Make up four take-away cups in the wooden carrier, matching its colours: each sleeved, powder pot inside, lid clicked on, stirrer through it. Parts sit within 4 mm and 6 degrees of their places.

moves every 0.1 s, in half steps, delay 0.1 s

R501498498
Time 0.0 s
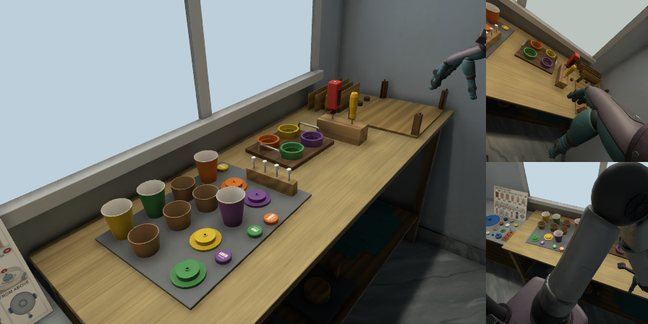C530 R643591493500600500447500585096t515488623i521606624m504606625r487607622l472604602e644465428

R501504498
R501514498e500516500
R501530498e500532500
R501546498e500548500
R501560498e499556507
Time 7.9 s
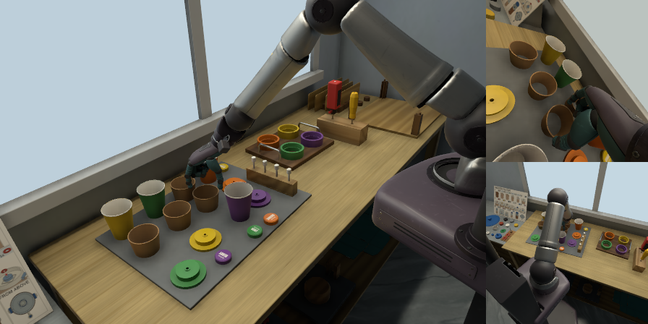C530 R462642463500600500401500513050t515503625i515591626m506544574r490540566l478539560e540524431

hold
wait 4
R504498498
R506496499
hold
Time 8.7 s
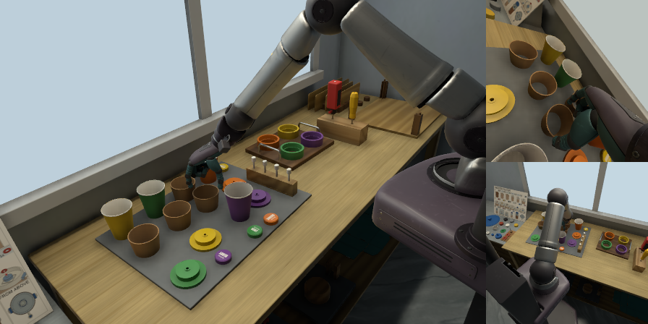C530 R462642463500600500401500513050t515503625i515591626m506544574r490540566l478539560e540524431

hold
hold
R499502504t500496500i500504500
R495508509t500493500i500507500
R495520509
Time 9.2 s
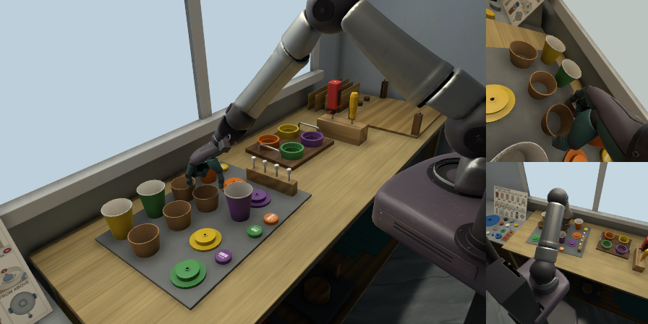C530 R463642463500600500401500513051t515502625i515592626m506544574r490540566l478539560e540524431

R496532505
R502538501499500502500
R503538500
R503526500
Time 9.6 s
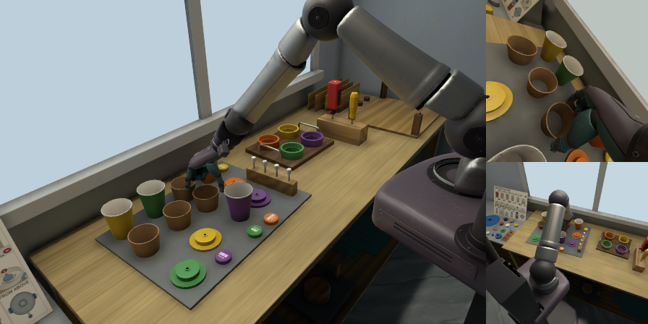C530 R462646464500600500401500513060t515496624i515598625m506544574r490540566l478539560e538528433

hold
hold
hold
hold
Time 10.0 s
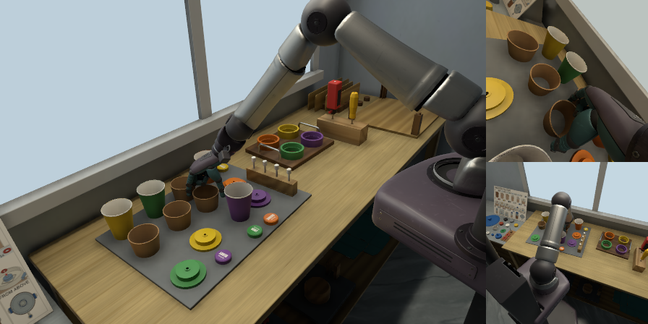C530 R462650464500600500401500513060t515496624i515598625m506544574r490540566l478539560e538530436

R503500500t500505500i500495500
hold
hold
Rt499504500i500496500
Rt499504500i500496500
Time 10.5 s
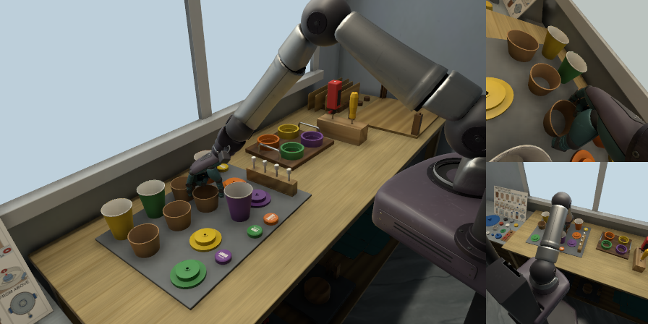C530 R462650464500600500401500513053t515501625i515593626m506544574r490540566l478539560e538530436

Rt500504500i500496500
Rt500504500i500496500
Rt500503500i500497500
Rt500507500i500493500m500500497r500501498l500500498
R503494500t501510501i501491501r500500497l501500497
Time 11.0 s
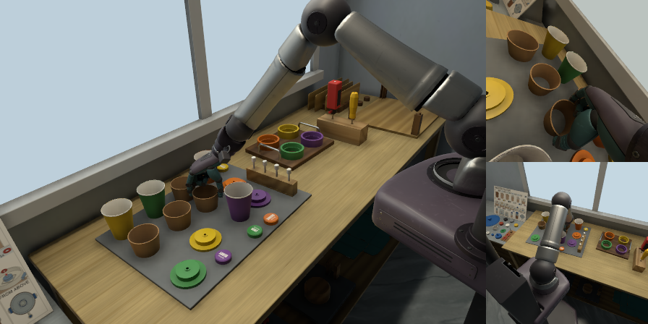C530 R462650464500600500401500513048t515503624i515590625m506544574r490540566l478539560e538530436

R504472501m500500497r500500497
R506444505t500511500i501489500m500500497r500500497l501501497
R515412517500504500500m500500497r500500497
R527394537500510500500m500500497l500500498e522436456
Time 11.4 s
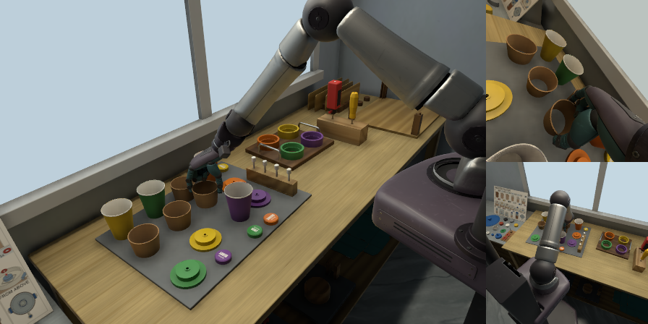C530 R462645465500600500401500513046t515505625i515589626m506544570r490540562l479540556e539528434

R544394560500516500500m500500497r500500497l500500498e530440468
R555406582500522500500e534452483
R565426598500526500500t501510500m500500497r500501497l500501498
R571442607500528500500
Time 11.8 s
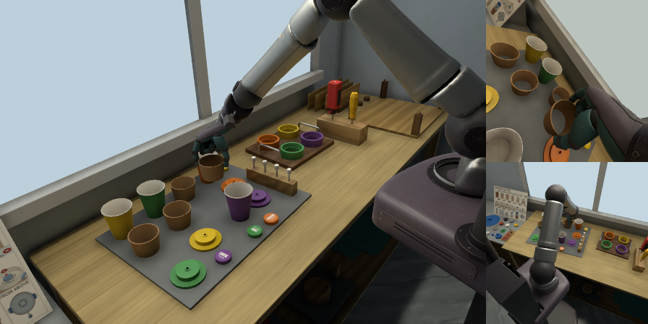C530 R469628476499600500403499523046t515505624i515588625m506544567r490540559l479540553e544517428

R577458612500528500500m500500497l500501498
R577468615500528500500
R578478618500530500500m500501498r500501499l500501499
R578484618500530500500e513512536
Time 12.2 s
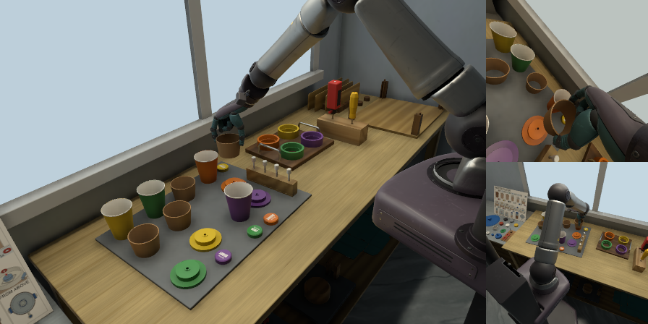C530 R481621495499600500408499539046t515505624i515588625m506544563r490541557l478541551e548514430

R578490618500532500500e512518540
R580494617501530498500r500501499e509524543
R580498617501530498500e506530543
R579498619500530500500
